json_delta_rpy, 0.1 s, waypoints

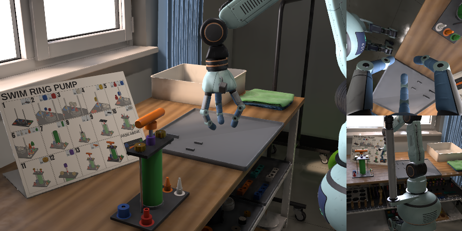R 324 95 180, -14 4 -99, 97 -18 -15, 48, tips 0 -32 146, 27 16 146, -27 16 146. Base. Camera 119 1156 565, 30 -90 -32, -95 -31 0

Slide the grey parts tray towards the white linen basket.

{"arm": {"position": {"x": -41.3, "y": -69.7, "z": -58.1}, "rotation": {"roll": -1.4, "pitch": -3.4, "yaw": -0.5}, "grip": 0.33, "thumb": {"thumb_x": 0.0, "thumb_y": -0.1, "thumb_z": -0.1}, "index": {"index_x": 0.1, "index_y": 0.0, "index_z": -0.1}, "middle": {"middle_x": -0.3, "middle_y": 0.1, "middle_z": 0.1}}, "base": {"forward": 0.1, "left": -0.2, "turn_left": 0.0}}
